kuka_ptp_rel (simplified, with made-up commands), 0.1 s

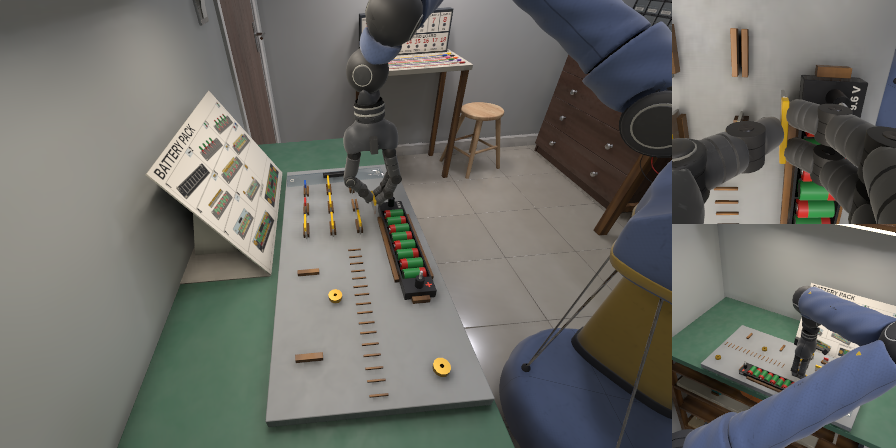R joints -6 124 3 119 -67 31 -23, 539 -562 910, -3 7 -100, -87 49 6, 0, tips 0 -11 175, 15 10 177, -15 10 177. Torso joints 469. Base. Camera 930 -92 1332, -40 -66 -64, -83 55 -5

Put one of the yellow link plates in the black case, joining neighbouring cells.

PTP_REL {A1 0.15, A2 -0.14, A3 0.59, A4 0.82, A5 0.31, A6 0.10, A7 1.14}
